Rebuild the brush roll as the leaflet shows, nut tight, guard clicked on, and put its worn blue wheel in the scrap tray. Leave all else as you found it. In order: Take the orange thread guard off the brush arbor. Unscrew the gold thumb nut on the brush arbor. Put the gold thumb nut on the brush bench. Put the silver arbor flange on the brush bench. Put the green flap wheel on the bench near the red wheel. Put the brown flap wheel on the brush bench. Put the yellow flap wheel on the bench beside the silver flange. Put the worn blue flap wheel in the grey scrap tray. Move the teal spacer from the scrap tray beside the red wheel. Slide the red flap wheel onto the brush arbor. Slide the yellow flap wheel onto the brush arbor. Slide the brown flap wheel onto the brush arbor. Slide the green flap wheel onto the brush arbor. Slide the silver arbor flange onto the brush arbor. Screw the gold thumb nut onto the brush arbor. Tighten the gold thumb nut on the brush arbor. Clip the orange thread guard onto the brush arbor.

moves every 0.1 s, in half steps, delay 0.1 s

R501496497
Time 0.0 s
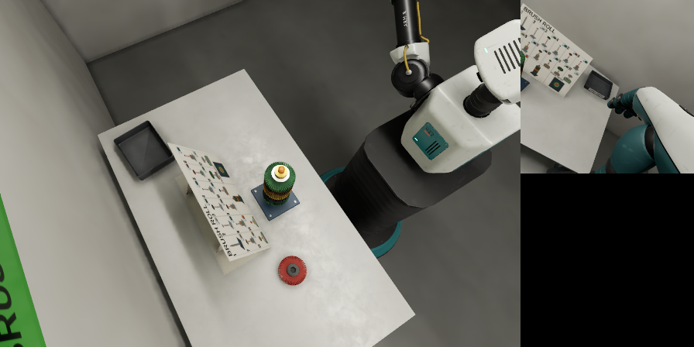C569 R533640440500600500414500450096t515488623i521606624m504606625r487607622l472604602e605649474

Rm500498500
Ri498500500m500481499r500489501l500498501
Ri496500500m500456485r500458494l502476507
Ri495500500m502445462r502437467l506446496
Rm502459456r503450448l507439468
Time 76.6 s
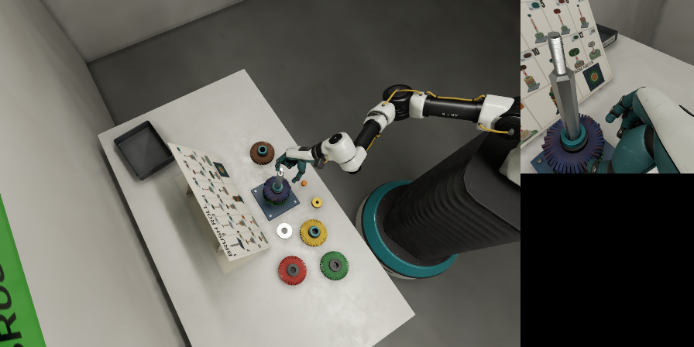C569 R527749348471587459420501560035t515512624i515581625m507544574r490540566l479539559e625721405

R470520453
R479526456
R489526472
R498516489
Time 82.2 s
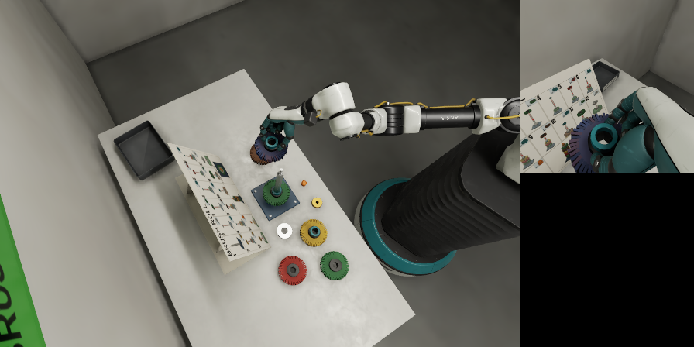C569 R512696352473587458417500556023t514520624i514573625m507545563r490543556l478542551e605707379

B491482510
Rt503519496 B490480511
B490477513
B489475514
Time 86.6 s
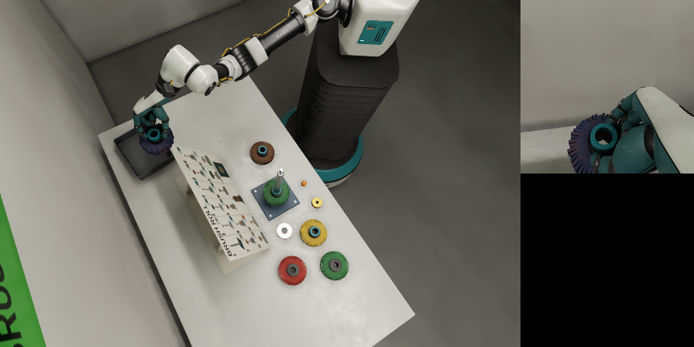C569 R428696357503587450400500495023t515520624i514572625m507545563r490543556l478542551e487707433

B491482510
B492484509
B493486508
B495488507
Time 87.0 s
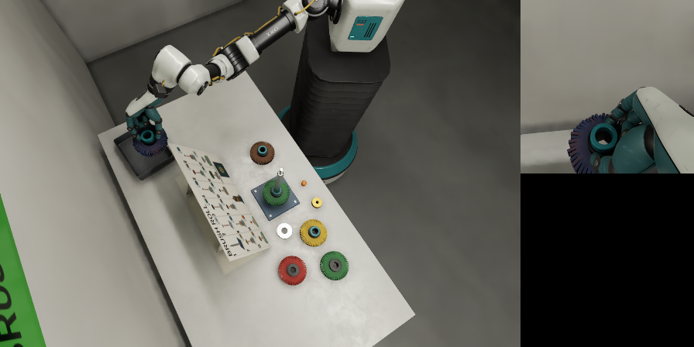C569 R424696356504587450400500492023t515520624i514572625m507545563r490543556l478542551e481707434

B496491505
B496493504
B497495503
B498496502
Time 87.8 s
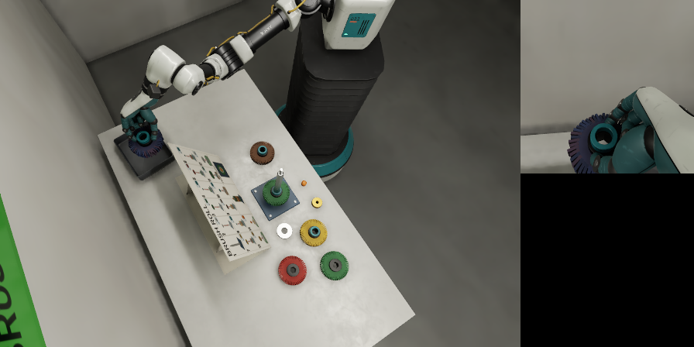C569 R421696355505587451400500490023t515520624i514572625m507545563r490543556l478542551e476707434

hold
hold
R485504507500498500500
R465514513
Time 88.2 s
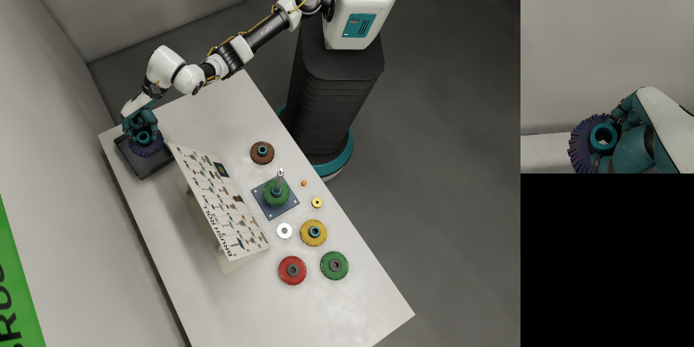C569 R421696355505587450401500490023t515520624i514572625m507545563r490543556l478542551e476707434

R438518519498504501500
R420522523498512501500
R416536528500520500500t504519496i503481495
R424552533500526500500
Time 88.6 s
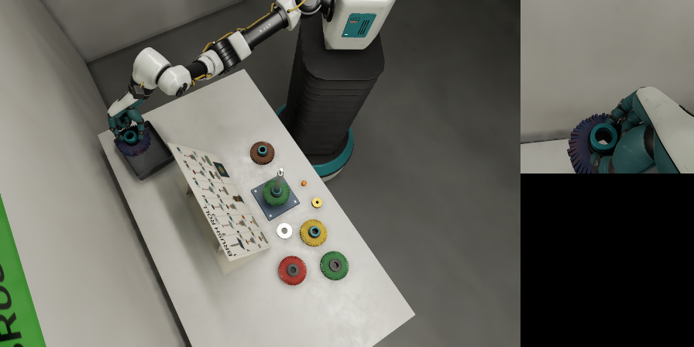C569 R408702358503587450400501494023t515520624i514572625m507545563r490543556l478542551e474705437

R440570539499528503500
R455582544499528503500
R471590547501526502500t500520496
R483592547500522500500
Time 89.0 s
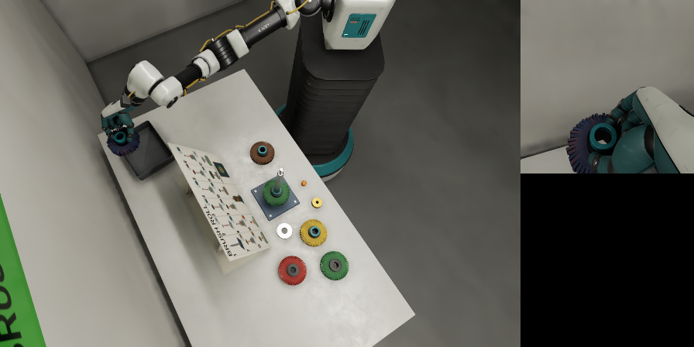C569 R395717366494587450401500513023t517520624i515572625m507545563r490543556l478542551e472708443

R492598546500518500500
R497598543500514500500
R503600541500510500500
R504598540
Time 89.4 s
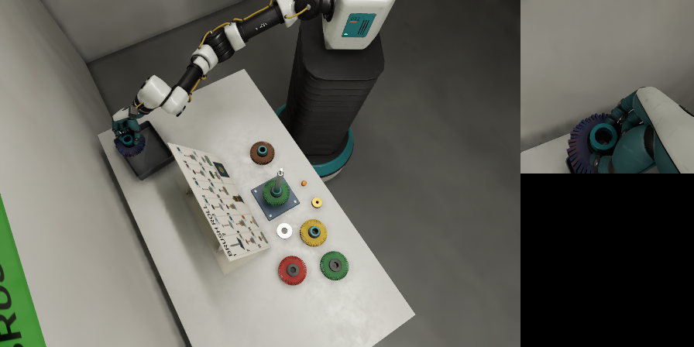C569 R393738374488587452403500524023t515520624i515572625m507545563r490543556l478542551e468713457

R507596536500498500500
R506590532500492500500
R507570522499488498500t503520496
R505546516500486500500
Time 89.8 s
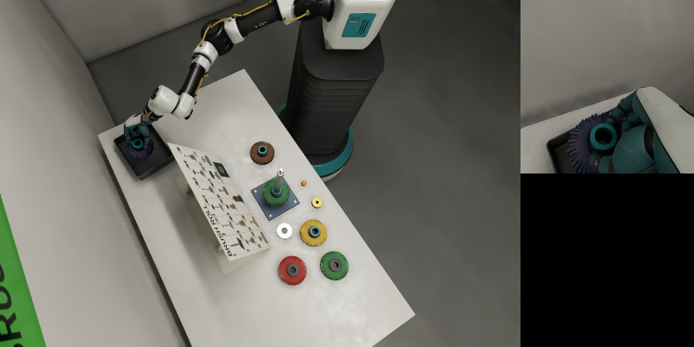C569 R394757380489587451403500522023t515520624i515572625m507545563r490543556l478542551e467715467

R503520508
hold
hold
R504494502
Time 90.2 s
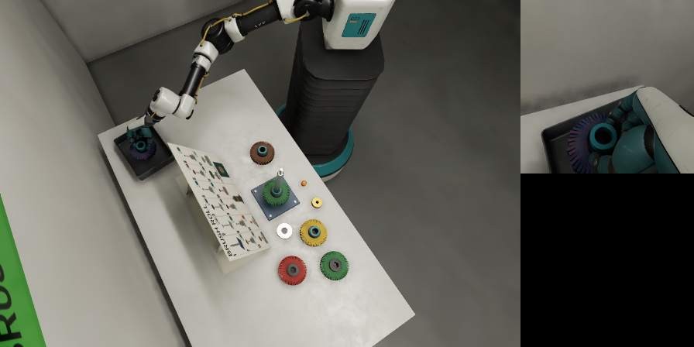C569 R394762381491587451401500517023t516520625i515572625m507545563r490543556l478542551e467716470

hold
hold
R505512504
R505532504
R503548505
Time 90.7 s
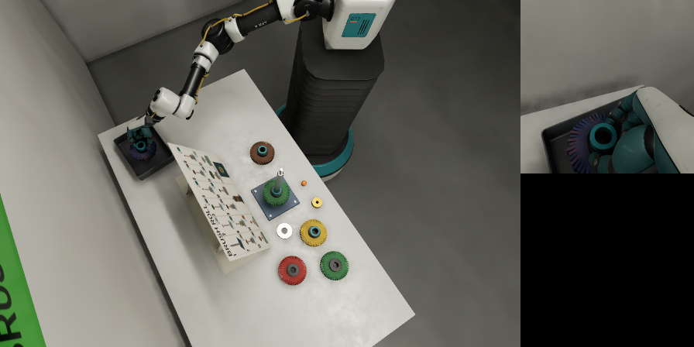C569 R394763381491587451401500517023t516520625i515572625m507545563r490543556l478542551e468716470

R502550503
R504548502
R506538501
R504520502
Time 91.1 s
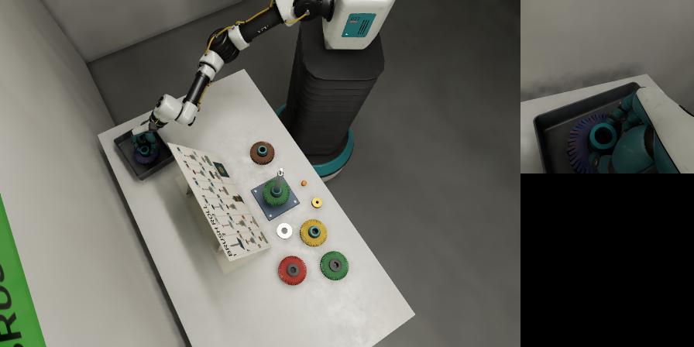C569 R394774381491587451401500517023t516520625i515572625m507545563r490543556l478542551e472725466

hold
hold
hold
Rt500510498i501490498
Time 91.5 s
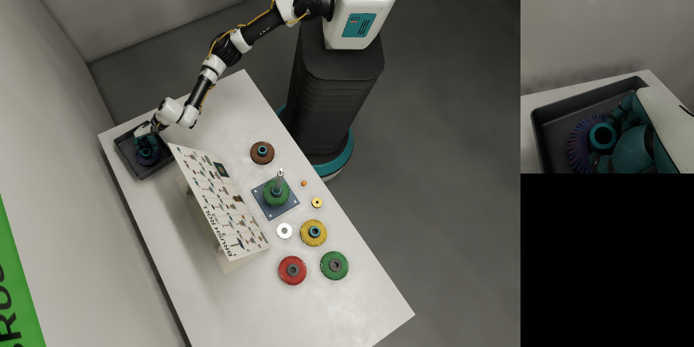C569 R394777381491587451401500517024t516519625i515573625m507545563r490543556l478542551e474727465

Rt499500500i500500501
R501494502t500498500i500502500
R503492501t500496500i500504500
R503486501t500495500i500506500m500499503r500499502l500499501
R504478500t499496500i500505500m500500506r500496504l500498505
R504482502t499498500m500500506r500499505l500499504
R504490502m500500506r500499503l501498504
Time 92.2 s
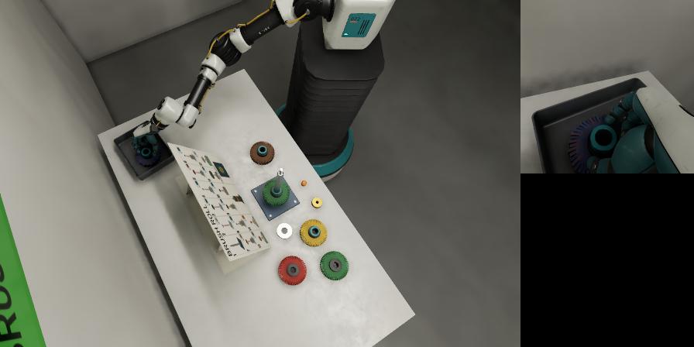C569 R394775381491587451402500517032t516514625i515579626m507544566r490542558l478540552e473726465

Rm500499505r500501504l501499504
Rm500499504l501499504
Rr500501503l500501503
Rt499512500i500488500r500499503l500500502
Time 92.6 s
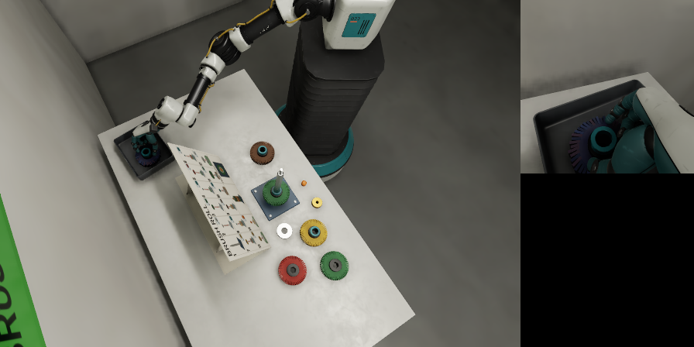C569 R394774381491587451402500517033t516514625i515580625m507543573r490541563l479539558e473725466

Rl500500501
Rt500512500i500487500
Rt500501500i500497500
Rt501503499i501494499
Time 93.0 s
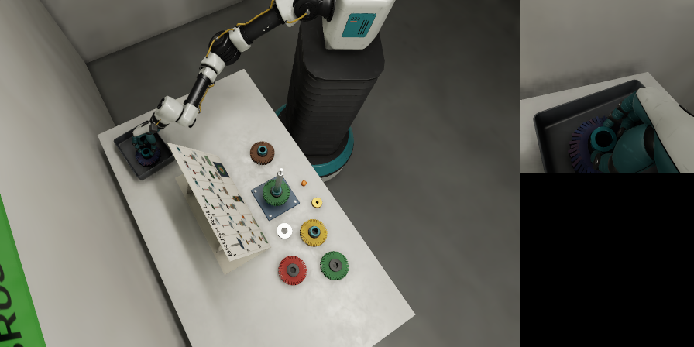C569 R394774381491587451401500517018t515523625i515570626m507543574r490540566l479539560e473725466

Rt501509497i502490497m500500498r500500497l500501498
Rt501514496i502487496m500500497l501500497
Rm500500497l501501497
R502492503t501514497i501487497m500500497r500500497l501501497
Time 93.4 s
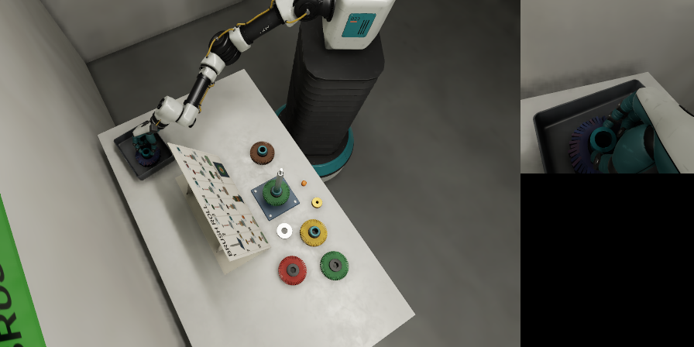C569 R394774381491587451401500517018t515523624i516568625m507543572r490540564l479539558e473725466

R502486503m500500497
R504468502500502500500m500500497r500500497l500500498
R506444501500508500500m500500497r500500497l500500498
R516426499499516498500
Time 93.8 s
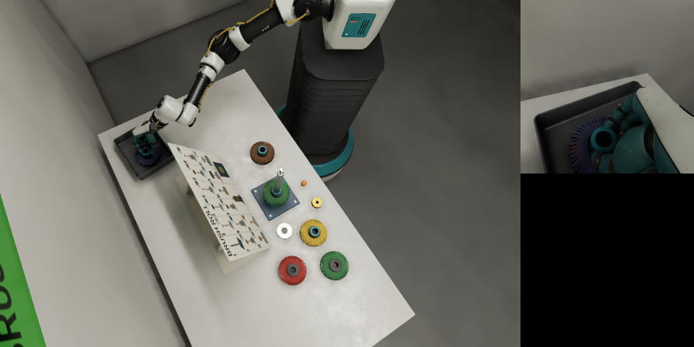C569 R394772381491587451402500518017t515523624i515568625m507543568r491540561l479540555e472724467

R533422500500528500500m500500497r499501497l500501498
R550428501500534500500
R565438501500536500500
R566446502500532500500m500501498r500501499l500501499
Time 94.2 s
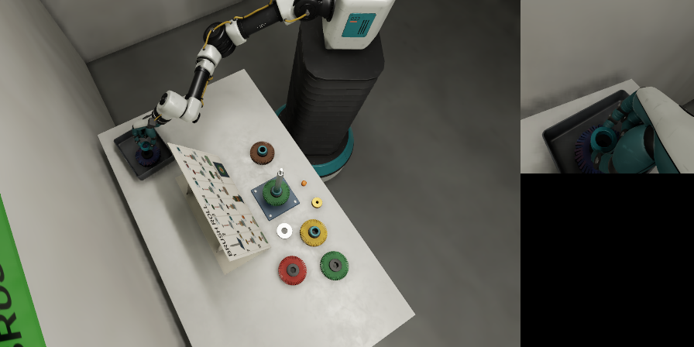C569 R399759381483587453406500534017t515524624i515568625m507543565r490541557l478541552e469718468

R559452502500530500500
R542464502500522500500
R522480500m500501499r500501499
hold
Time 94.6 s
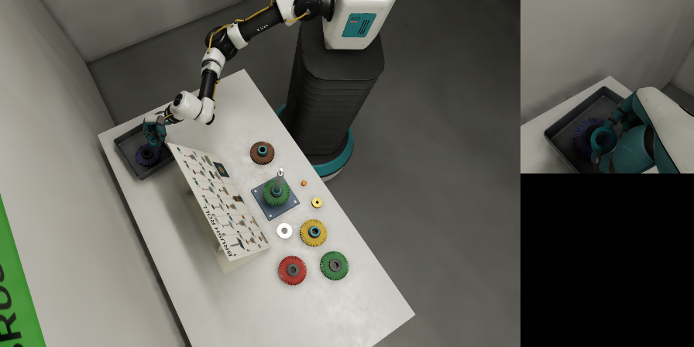C569 R410750381474586457415500552018t515524624i515568625m507544563r490542556l478542551e471721465

hold
hold
R504496502
B501502498
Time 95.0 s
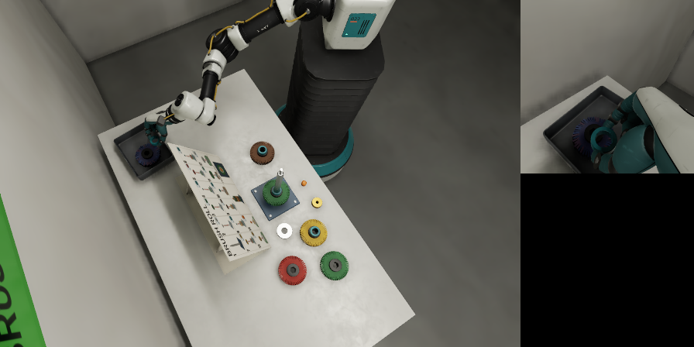C569 R410749381473587458415500553018t515524624i515568625m507545562r490543556l478542551e471721464

B503507496
B506512493
R507494500500500500500 B509517489
B511522486
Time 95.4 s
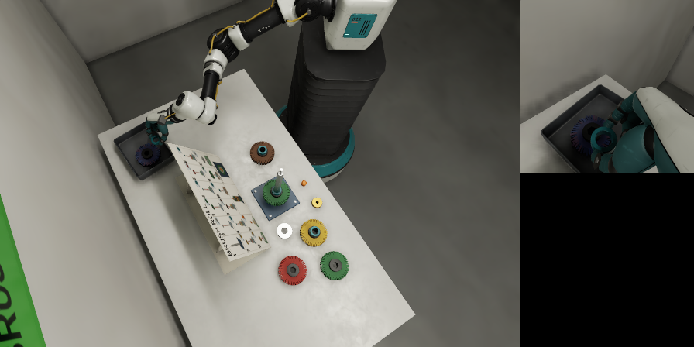C569 R412749382473587458416500554018t515524624i515568625m507545562r490543556l478542551e473721464

B513527483
B516532480
B518536477
B521540474
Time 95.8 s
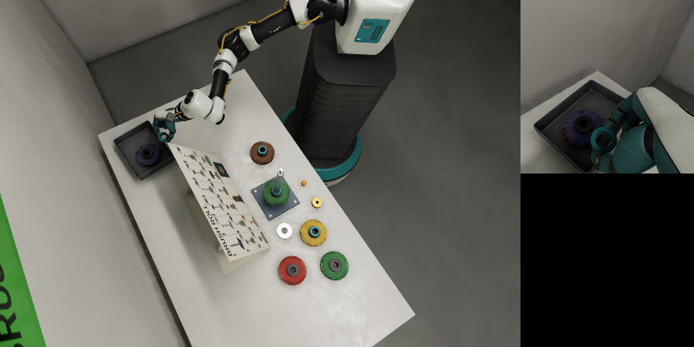C569 R418749385471587459418500558018t515524624i515568625m507545562r490543556l478542551e484721464

B523544472
B524548470
B526551468
B528554465
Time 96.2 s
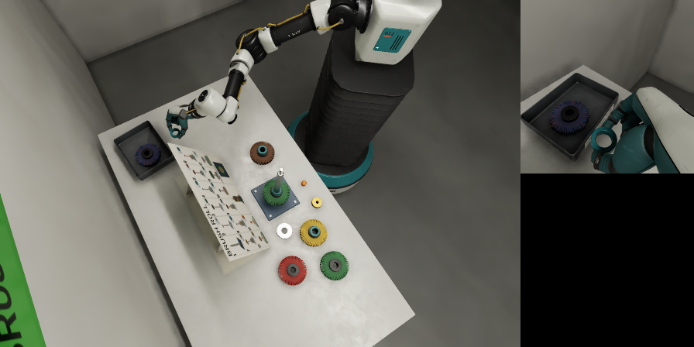C569 R429749390468587462424500564018t515524624i515568625m507545562r490543556l478542551e501721464

B530557463
B531559462
B533562461
B533563460
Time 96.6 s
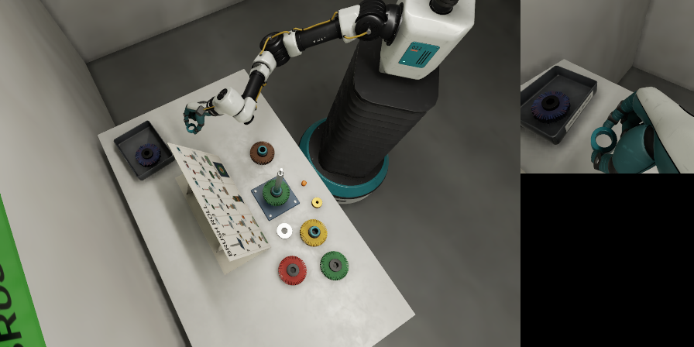C569 R444749395464587465431500572018t515524624i515568625m507545562r490543556l478542551e523721460

B534564459
B534565458
B535566458
B535566457
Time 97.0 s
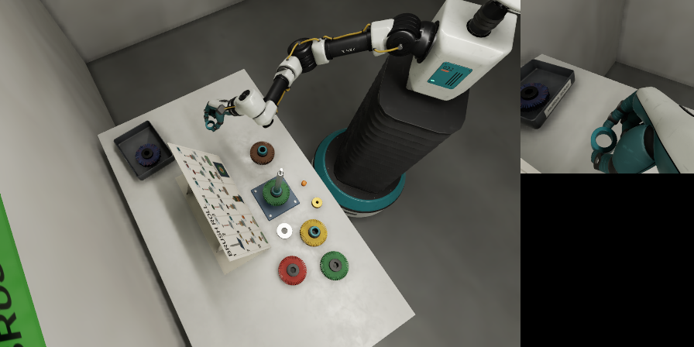C569 R461749398460587470440500580018t515524624i515568625m507545562r490543556l478542551e548721453

B535565458
B535566458
B534564459
B533562460
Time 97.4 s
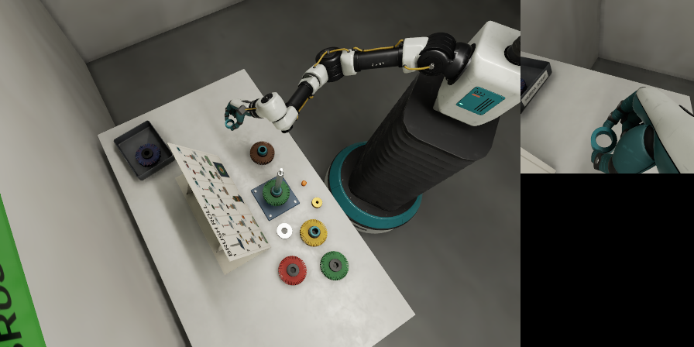C569 R479749399456587476451500587018t515524624i515568625m507545562r490543556l478542551e573721443

B532562460
B531559462
B530557463
B528554466
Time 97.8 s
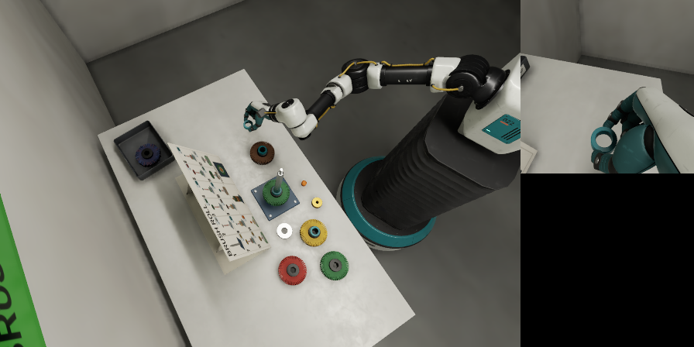C569 R497749398454587481462500593018t515524624i515568625m507545562r490543556l478542551e594721431

B527552467
B525549469
B523544472
B521541474
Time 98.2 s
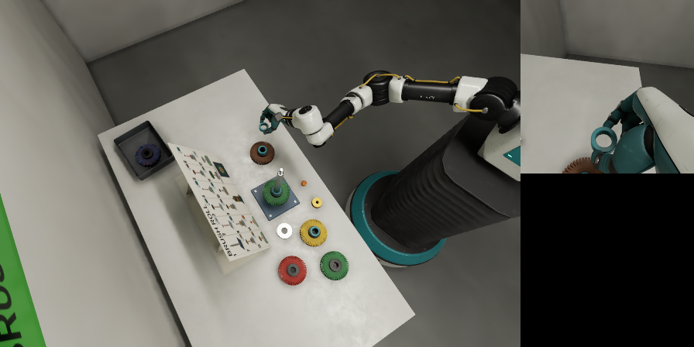C569 R511749396452587486472500596018t515524624i515568625m507545562r490543556l478542551e611721418

B519536477
B516533479
B513527482
B511523485
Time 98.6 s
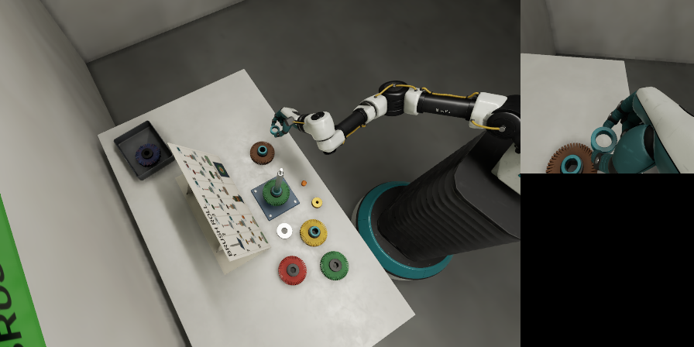C569 R520749393451587489479500598018t515524624i515568625m507545562r490543556l478542551e622721408

R502496503 B510518489
B507514492
B504508495
B501503498
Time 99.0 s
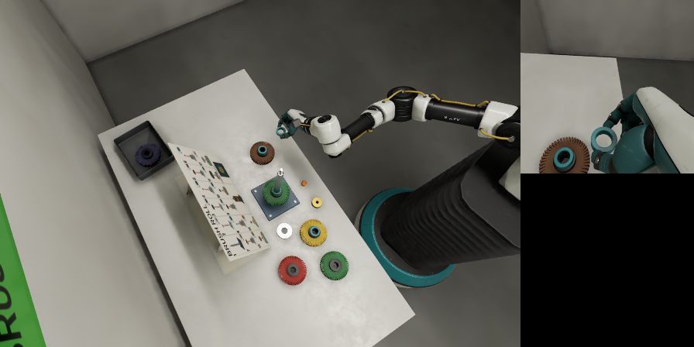C569 R525749392451587491482500598018t515524624i515568625m507545562r490543556l478542551e628721403

hold
hold
hold
Rt500513498i502486497
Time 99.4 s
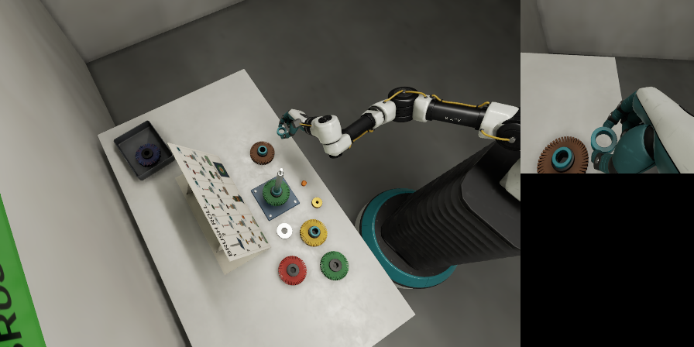C569 R526749392451587491483500598018t515524624i515568625m507545562r490543556l478542551e628721403

hold
hold
hold
hold
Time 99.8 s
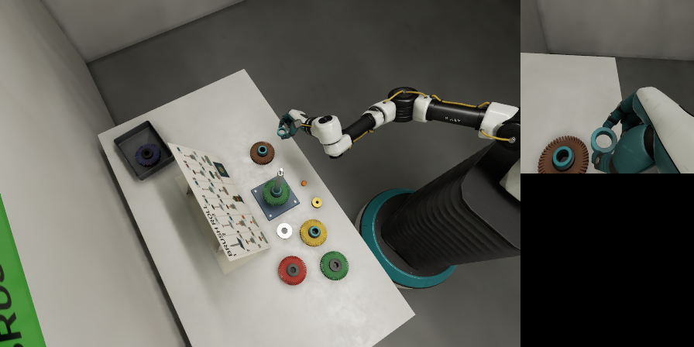C569 R526749392451587491482500598018t514523625i515568626m507545562r490543556l478542551e628721403

R508498476500494500500
R513500451500488500500
R521504422500480500500
R529506405500474500500t502513497
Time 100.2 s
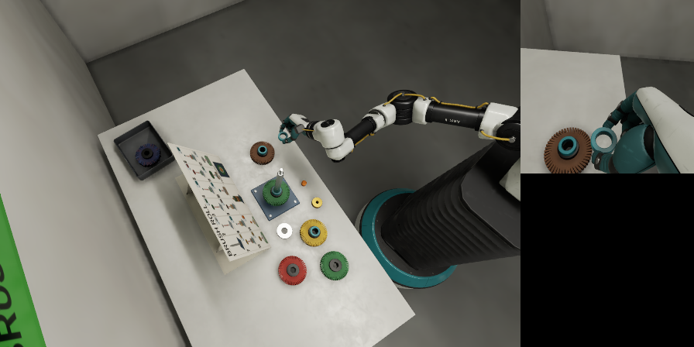C569 R527750385451587489477500597018t514523625i515568626m507545562r490543556l478542551e628723401

R534510394500472500500
R536510391500470500500
R535508389500470500500
R531506389498468501500
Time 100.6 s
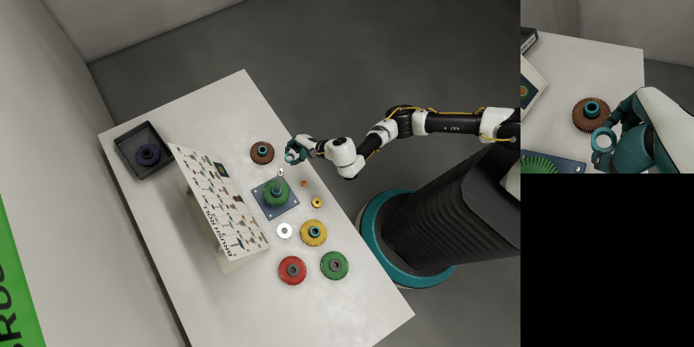C569 R533752364455587479458500591018t514523624i515568626m507545562r490543556l478542551e631733393

R528508389498468501500
R524508389500468500500
R517508386500468500500
R514508386500468500500
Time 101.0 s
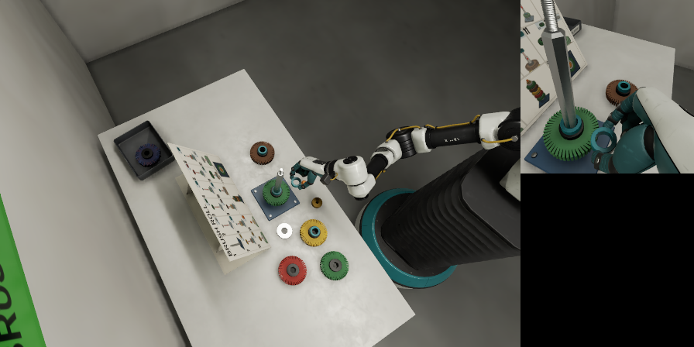C569 R538754341461587470440500580018t514523624i515568626m507545562r490543556l478542551e635744378

R513508387498470501500
R510510386498468501500
R505510387498468501500
R504512385500466500500
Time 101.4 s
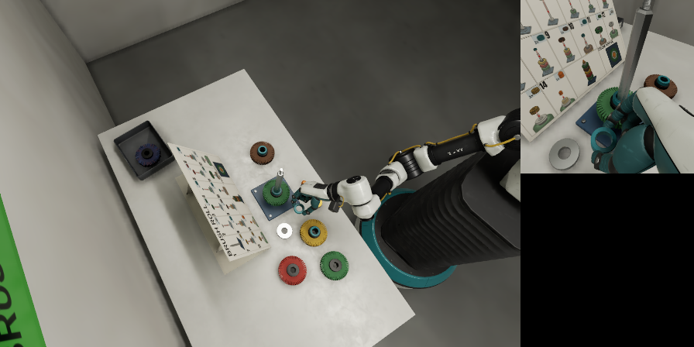C569 R540757318468587462424500564018t514523624i515568626m507545562r490543556l478542551e637750359

R501514387500466500500
R499518388499466503500
R498524394498466501500
R497528404498466501500
